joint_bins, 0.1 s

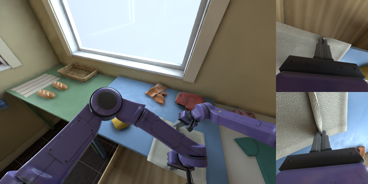R joints 101 54 61 101 95 55 -144, 523 -179 856, 11 43 -90, 23 87 44, 6. L joints 105 -15 69 96 79 85 -104, 293 -128 859, 4 13 -99, 8 99 13, 3. Torso joints 729. Base. Head 9 41. Camera 133 12 1453, 74 11 -66, 15 -99 0

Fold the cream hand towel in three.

128 129 128 128 128 128 127 19 127 127 128 127 128 128 128 0 128 128 128 128 128 128
